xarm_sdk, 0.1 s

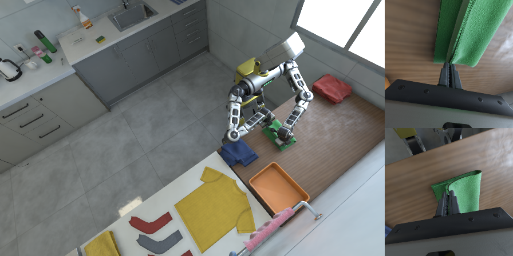R 269 -77 66, 11 28 -95, 5 96 29, 5. L 446 -90 66, 12 28 -95, 5 96 29, 3. Base. Camera 662 -808 1345, -49 17 -86, 54 83 -14
right.set_servo_cartesian([268.8, -76.5, 66.0, 163.2, 5.0, 175.7])
right.set_gripper_position(36)
left.set_servo_cartesian([445.9, -90.1, 66.1, 163.1, 5.7, 175.3])
left.set_gripper_position(26)
base.move(0.0, 0.0, 0.0)

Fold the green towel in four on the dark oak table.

right.set_servo_cartesian([268.7, -78.2, 64.5, 162.8, 4.6, 175.7])
right.set_gripper_position(21)
left.set_servo_cartesian([445.5, -91.2, 64.7, 163.0, 5.7, 175.3])
left.set_gripper_position(27)
